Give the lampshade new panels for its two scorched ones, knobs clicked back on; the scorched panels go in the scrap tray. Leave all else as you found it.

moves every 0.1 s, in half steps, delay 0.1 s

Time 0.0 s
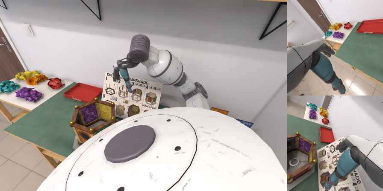C538 R476603402501600500436500577119t521487652i530630654m506630655e581618405 L355606332500600500564500423119t521513652i530370654m506370654e357637238

hold
B500501499
B500503497
B501506493
B501510489
B502513486
B502516483
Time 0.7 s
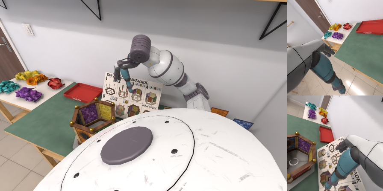C538 R478603402501600500438500578119t521487652i530630654m506630655e583618401 L355606335500600500562500422119t521513652i530370654m506370654e354637241

B503518480
B503521476
B503524473
B504527471
B504529469
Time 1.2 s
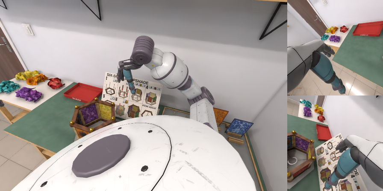C538 R482603400500600500445500583119t521487652i530630654m506630655e587618389 L354606344500600500555500417119t521513652i530370654m506370654e345637251

B504531466
B505532463
B506534462
B506536460
B505537459
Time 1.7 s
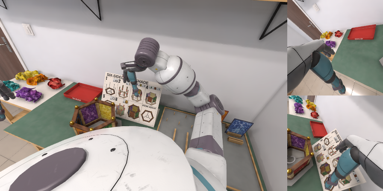C538 R489603395500600500457500590119t521487652i530630654m506630655e592618370 L355606357500600500544500410119t521513652i530370654m506370654e332637267

B506538458
B506538458
B506539457
B506539456
B506539456
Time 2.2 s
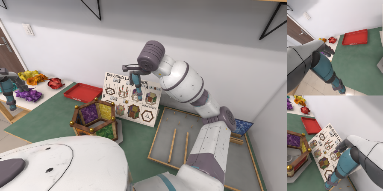C538 R497603389500600500472500596119t521487652i530630654m506630655e594618347 L358606373500600500528500404119t521513652i530370654m506370654e321637288

B506539457
B506538458
B506537458
B506537459
B505535461
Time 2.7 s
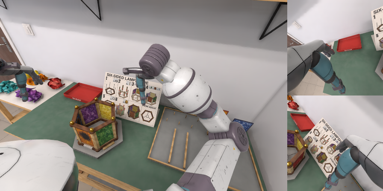C538 R503603382500600500487500599119t521487652i530630654m506630655e593618325 L364606388500600500513500401119t521513652i530370654m506370654e314637310

B505533463
B505532465
B504530467
B504527470
B504525472
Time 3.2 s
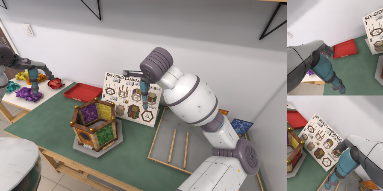C538 R508603375500600500501500600119t521487652i530630654m506630655e589618307 L370606400500600500499500400119t521513652i530370654m506370654e311637328

B503523475
B502520478
B502517481
B502514484
B502511488
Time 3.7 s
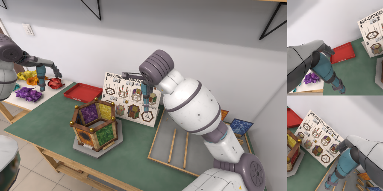C538 R510603370500600500509500600119t521487652i530630654m506630655e585618296 L375606407500600500491500400119t521513652i530370654m506370654e310637340

B501508491
B501505495
hold
hold
hold
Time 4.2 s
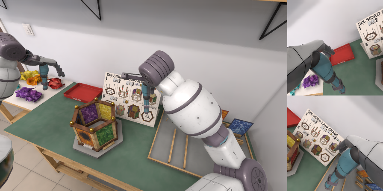C538 R510603369501600500512500599119t521487652i530630654m506630655e584618295 L377606409500600500488500401119t521513652i530370654m506370654e309637343

hold
hold
hold
R500498500 L500498500
R500490500e502486496 L500490500e502492499
R500480500e503474492 L500480500e503482497
